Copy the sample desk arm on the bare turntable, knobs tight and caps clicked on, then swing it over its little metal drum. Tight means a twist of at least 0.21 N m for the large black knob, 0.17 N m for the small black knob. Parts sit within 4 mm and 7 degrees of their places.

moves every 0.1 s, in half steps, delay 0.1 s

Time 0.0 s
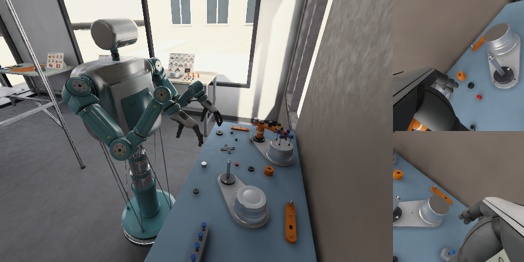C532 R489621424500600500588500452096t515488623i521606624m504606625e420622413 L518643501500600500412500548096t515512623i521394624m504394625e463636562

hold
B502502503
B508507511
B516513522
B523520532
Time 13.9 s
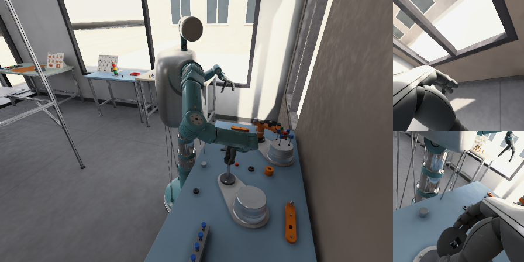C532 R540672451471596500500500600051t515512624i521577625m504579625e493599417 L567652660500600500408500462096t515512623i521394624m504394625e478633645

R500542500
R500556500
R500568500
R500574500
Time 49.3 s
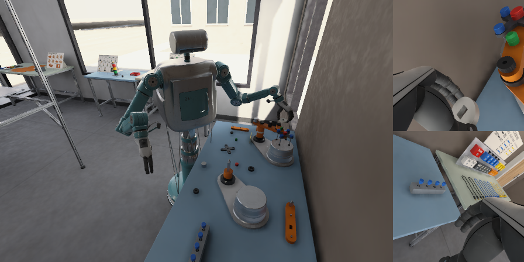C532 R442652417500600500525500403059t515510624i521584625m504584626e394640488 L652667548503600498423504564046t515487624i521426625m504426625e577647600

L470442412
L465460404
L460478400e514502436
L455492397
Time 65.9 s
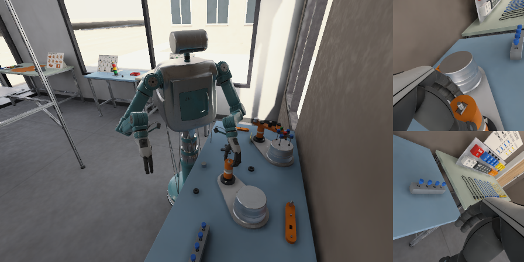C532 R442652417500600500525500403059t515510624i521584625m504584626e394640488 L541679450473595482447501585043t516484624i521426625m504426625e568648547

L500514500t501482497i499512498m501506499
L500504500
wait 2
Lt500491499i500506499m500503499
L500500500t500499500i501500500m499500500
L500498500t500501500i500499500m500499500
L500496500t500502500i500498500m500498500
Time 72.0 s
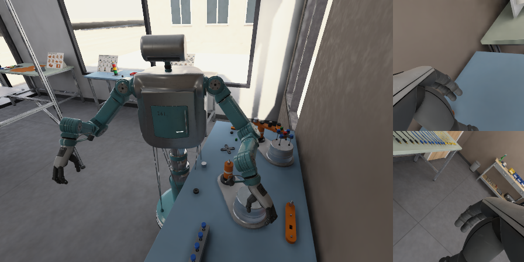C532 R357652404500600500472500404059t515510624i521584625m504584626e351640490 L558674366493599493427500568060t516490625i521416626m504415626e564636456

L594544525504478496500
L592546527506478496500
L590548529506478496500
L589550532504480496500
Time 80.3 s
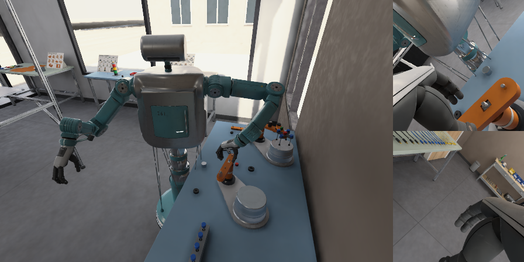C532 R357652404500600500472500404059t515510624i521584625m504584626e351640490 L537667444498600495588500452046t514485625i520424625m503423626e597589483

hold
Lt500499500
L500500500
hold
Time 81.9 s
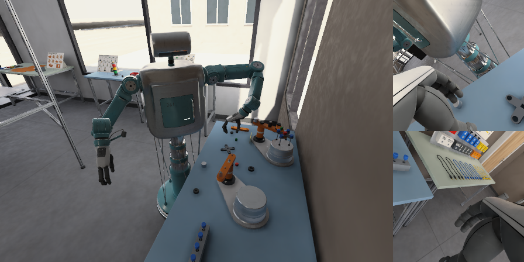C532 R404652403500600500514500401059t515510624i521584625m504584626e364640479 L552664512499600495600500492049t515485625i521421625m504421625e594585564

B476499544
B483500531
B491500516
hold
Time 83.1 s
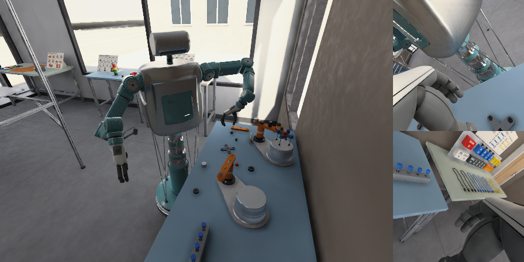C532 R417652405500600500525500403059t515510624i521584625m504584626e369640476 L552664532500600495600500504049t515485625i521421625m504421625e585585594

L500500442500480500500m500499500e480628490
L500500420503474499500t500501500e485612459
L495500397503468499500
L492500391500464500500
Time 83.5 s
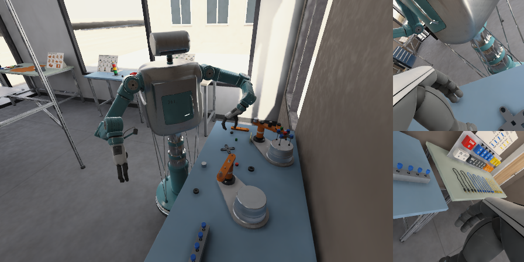C532 R417652406500600500525500403059t515510624i521584625m504584626e369640476 L551664517501600496598500521051t515486625i521420625m504420625e581609593

L487500393500462500500
L481500394500460500500
L477498394500460500500
L471500396498458499500
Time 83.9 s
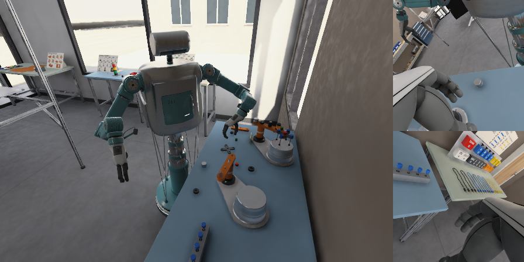C532 R417652406500600500525500403059t515510624i521584625m504584626e369640476 L548664495501600498588500547051t515486625i521420625m504420625e578625576

L465500400498458499500
L457500403499458502500
L451500406499458502500
L444504410498460499500
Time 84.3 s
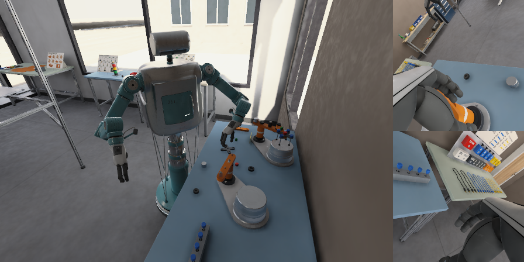C532 R417652406500600500525500403059t515510624i521584625m504584626e369640476 L540664473501600499571500571051t515486625i521420625m504420625e573632558

L439514416498462499500
L435530425499464502500
L432546435499466502500
L431558441497466501500
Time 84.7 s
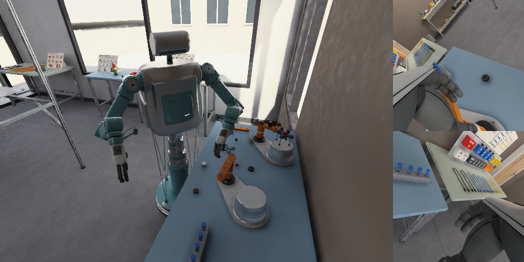C532 R417652406500600500525500403059t515510624i521584625m504584626e369640476 L529666458501600500552499586051t515486625i521420625m504420625e562638543

L433564446497464501500
L433568451498466499500
L434570454500470500500
L434572454499470502500
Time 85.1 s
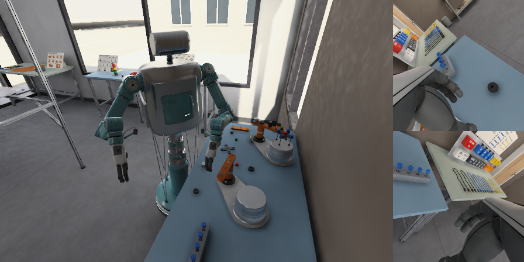C532 R417652406500600500525500403059t515510624i521584625m504584626e369640476 L512680444501600500526499596051t515486625i521420625m504420625e547645534

L434574454497470501500
L433574455498470499500
L439570461500474500500e436492463
L456562471499482502500e463484466
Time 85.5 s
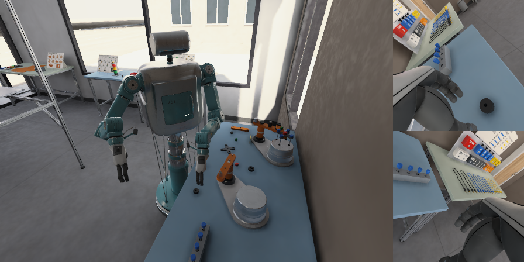C532 R417652406500600500525500403059t515510624i521584625m504584626e369640476 L500693435500600500507500600051t515486625i521420625m504420625e529647527

L479548483497488501500e482486478
L493528496
hold
hold
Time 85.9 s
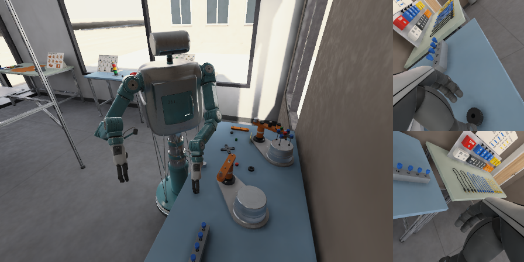C532 R417652406500600500525500403059t515510624i521584625m504584626e369640476 L493702431500600500498500600051t515486625i521420625m504420625e523644521

hold
hold
L500514500t500498500i500502500m500501500e504496496
L500526500t500495500i500505500m500505500e507492490
L502534501t500495500i500505500e506490487
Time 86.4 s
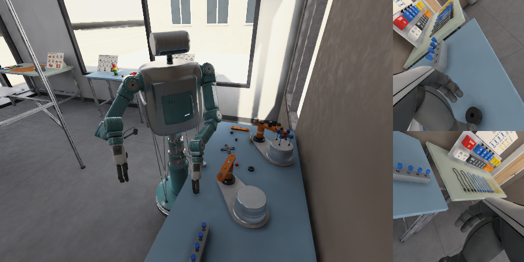C532 R417652406500600500525500403059t515510624i521584625m504584626e369640476 L493703431500600500498500600051t515486625i521420625m504420625e524644521

L502536501t500495500i500505500m500505500e502490487
L501530503t500496500i500505500m500505500e501494489
L500520500t500496500i500505500m500505500e500494491
L502510501503500499500t500496500i500505500m500505500e498496495
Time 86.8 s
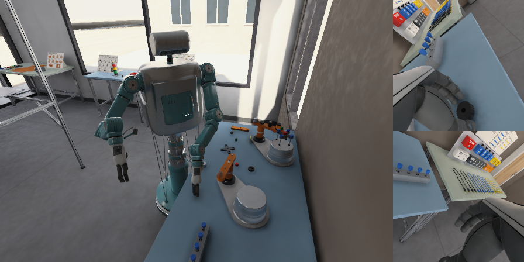C532 R417652406500600500525500403059t515510624i521584625m504584626e369640476 L493710431500600500498500600039t515481625i521427625m504426625e524642519

L500502500t500495500i500505500m500505500
L500500500500500500500t500495500i500505500m500504500
Lt500495500i500506500m500505500
Lt500499500i500501500m500505500
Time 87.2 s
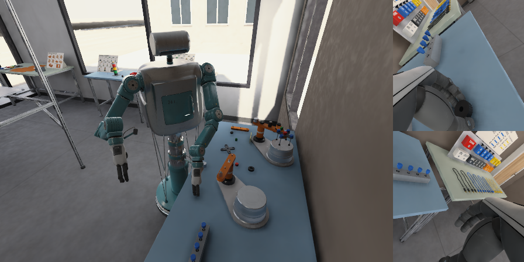C532 R417652406500600500525500403059t515510624i521584625m504584626e369640476 L494712431500600501498499600029t515476625i521432626m504432625e524642518

Lt500498499i500502499m499500500
Lt501490498i500506498m500501499
Lt501482495i499511497m500503498
L500496500t502478494i499514496m501506498
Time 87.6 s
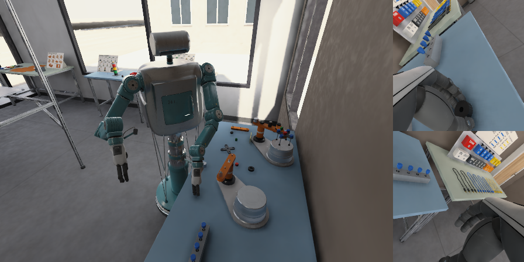C532 R417652406500600500525500403059t515510624i521584625m504584626e369640476 L494712431500600500498500600027t515476625i521434625m504434625e524642518

L504474500500502500500e526492497
L510450503500504500500e548486497
L524426510500508500500
L535410515500512500500
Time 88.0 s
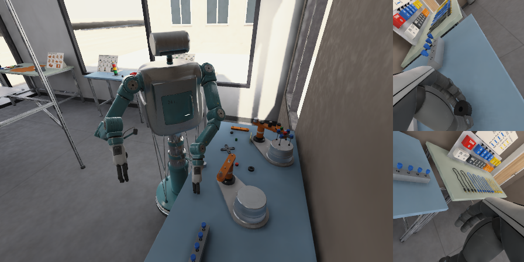C532 R417652406500600500525500403059t515510624i521584625m504584626e369640476 L495706431500600500499500600024t515473624i521434625m504434625e529641518

L543404517502514501500
L547404519502514501500
L550406521502516501500
L555408521502518501500
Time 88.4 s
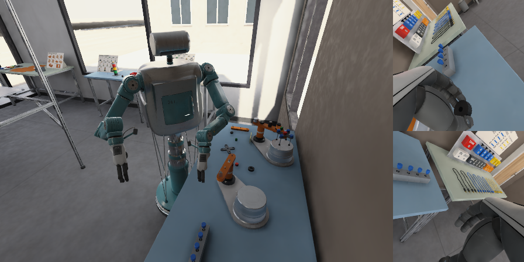C532 R417652406500600500525500403059t515510624i521584625m504584626e369640476 L503687435500600500508500600024t515473624i521434625m504434625e544637521

L561412521502520501500
L567418527500522500500
L576432531501524498500
L586448534503528499500
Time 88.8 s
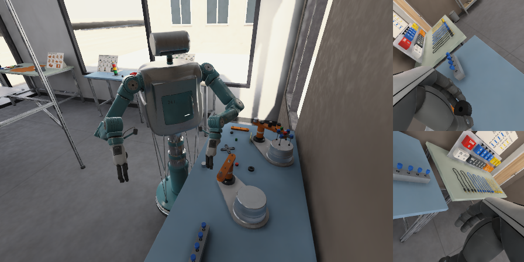C532 R417652406500600500525500403059t515510624i521584625m504584626e369640476 L515669440500600500522500597024t515473624i521434625m504434625e559629525

L592476535502530501500
L592504535502530501500
L575526529502522501500
L548534520500514500500
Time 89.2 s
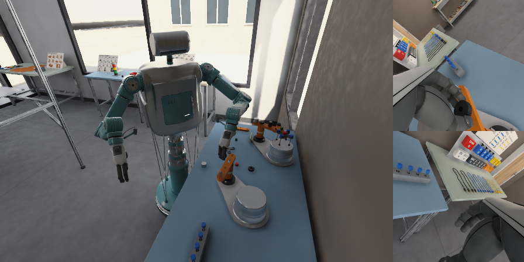C532 R417652406500600500525500403059t515510624i521584625m504584626e369640476 L534663448501600501542499591024t515473624i521434625m504434625e571623535

L522526509500508500500
hold
hold
L500500500
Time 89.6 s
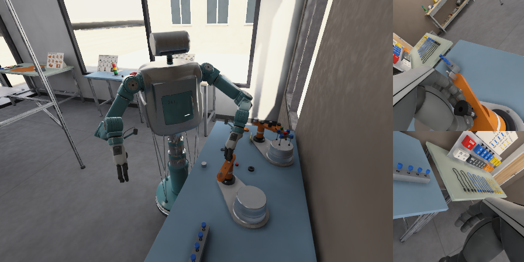C532 R417652406500600500525500403059t515510624i521584625m504584626e369640476 L540668450500600501549499587024t515473624i521434625m504434625e573623539

hold
L498508504498500499500
L497516505494500499500
L498520504
L500518500
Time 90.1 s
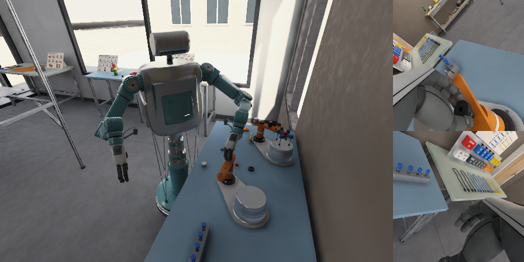C532 R417652406500600500525500403059t515510624i521584625m504584626e369640476 L540670451501600499549501587024t515473624i521434625m504434625e573624540

L500512500m500507497
hold
hold
L500500500500518500500t503483496i500511497m500506498
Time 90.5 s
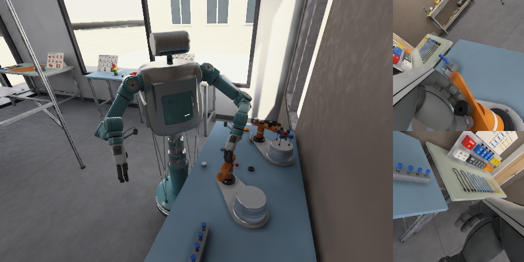C532 R417652406500600500525500403059t515510624i521584625m504584626e369640476 L540672451501600498549501587024t515473624i521435625m504434625e572625540

L499500502500540500500t503485496i500510497m500505498
L499502502500558500500t502486496
L501502503500572500500t502487497i499509498
L501502503500582500500t502488497m501504499
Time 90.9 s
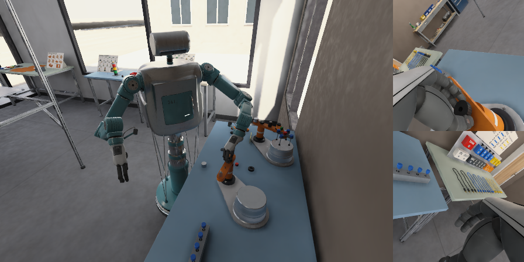C532 R417652406500600500525500403059t515510624i521584625m504584626e369640476 L540672451500600498569501573024t515474624i522434625m504434625e572624537

L500500500500586500500i499508498
L500500500500578500500t502489498
L499500502500566500500t501489498
L499500502501540498500
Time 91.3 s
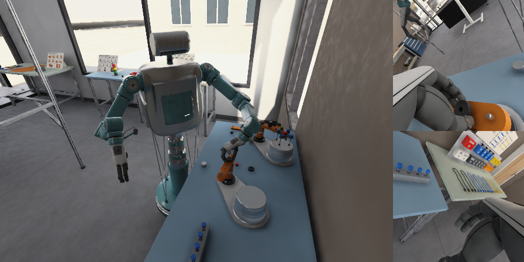C532 R417652406500600500525500403059t515510624i521584625m504584626e369640476 L540672451498600498597502523025t516474624i521434626m504434625e565620524

hold
Lt501488497i500507498m500503499
hold
Lt501491498i500505499m500502499
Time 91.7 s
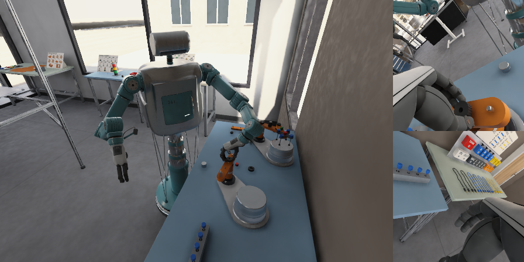C532 R417652406500600500525500403059t515510624i521584625m504584626e369640476 L540672451498600498600502505025t515475625i521435625m504435625e562618519

Lt500497500i500502500m500501500
Lt500501500i500499500m500499500
L497498501t500501500i500499500m500499500
L496498500t500501500i500498500m500498500
L494498499501500498500t501502500i500497500m500497500
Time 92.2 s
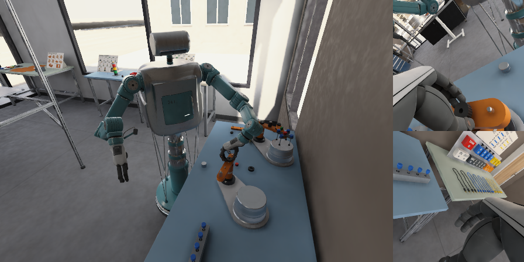C532 R417652406500600500525500403059t515510624i521584625m504584626e369640476 L540672451499600499600501505029t515478625i521434626m504434625e562618519

L494498499504500497500t501504500i500493500m500494500
Lt501509499i500489500m500490500
L498498499m500491500
Lt500505499
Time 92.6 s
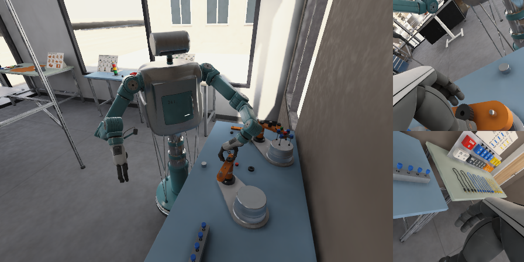C532 R417652406500600500525500403059t515510624i521584625m504584626e369640476 L539671451500600500600500505044t515484625i521425626m504426625e561617518

L500500500t500499500
L498502499
L489504490
L479504480
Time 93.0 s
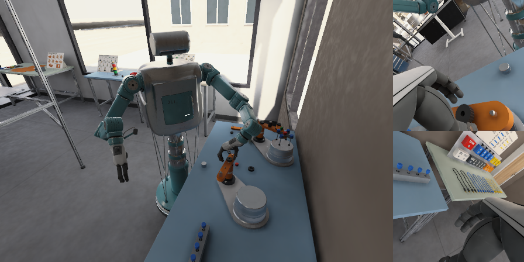C532 R417652406500600500525500403059t515510624i521584625m504584626e369640476 L539671451500600500600500505049t515486624i521422626m504422625e561617518

L474502476
L472500479t499496500
L470500489t499493500
L464500500t500490500
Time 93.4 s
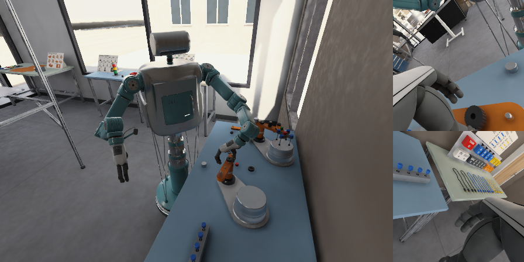C532 R417652406500600500525500403059t515510624i521584625m504584626e369640476 L534672446500600500600500505056t514493624i521422626m504422625e557617514

L469500513t503488500
L475500523t507487500
L489502530t509490500
L501502534t511495500
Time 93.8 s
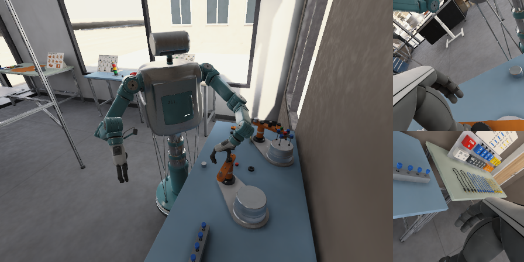C532 R417652405500600500525500403059t515510624i521584625m504584626e369640476 L529672448500600500600500505046t508483624i521422626m504422625e557619515

L516502530t508500500
L525502521t505504500
L529502510t502506501
L530502499t499508501
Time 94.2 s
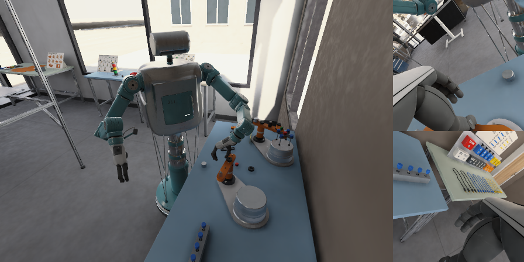C532 R417652406500600500525500403059t515510624i521584625m504584626e369640476 L531672454500600500600500505039t520476623i521422626m504422625e562621521

L526500488t497507501
L520500479t495507500
L508498470t494506500
L498498468t492504500
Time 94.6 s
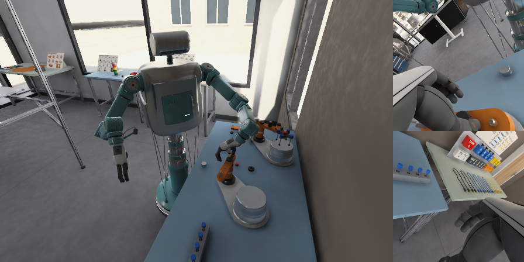C532 R417652406500600500525500403059t515510624i521584625m504584626e369640476 L536672452500600501600500506047t522484624i521422626m504422625e562619519

L485498472t492500500
L475500479t492496500
L470500489t494493499
L467500499t497491499e500500500
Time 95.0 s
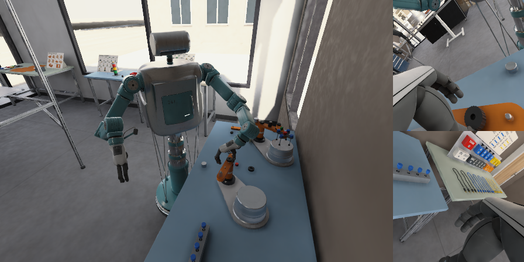C532 R417652406500600500525500403059t515510624i521584625m504584626e369640476 L534672447500600500600500505056t512493624i521422626m504422625e557617514

L470500512t502490500
L476500521t506490500
L488500530t509491501
L499502533t511494501
